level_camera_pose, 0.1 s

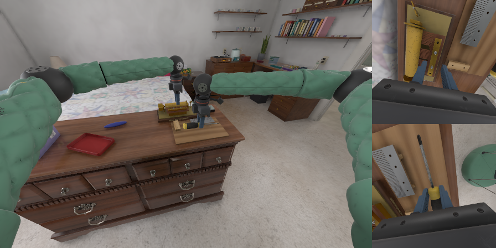R 75 382 530, 0 100 0, 21 0 -98, 26. L -55 338 713, 0 100 0, 24 0 -97, 36. Base. Head -6 35. Camera 461, 0 58 81, 100 0 0
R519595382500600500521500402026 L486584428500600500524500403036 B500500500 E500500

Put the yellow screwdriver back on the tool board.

R519595382500600500521500402000
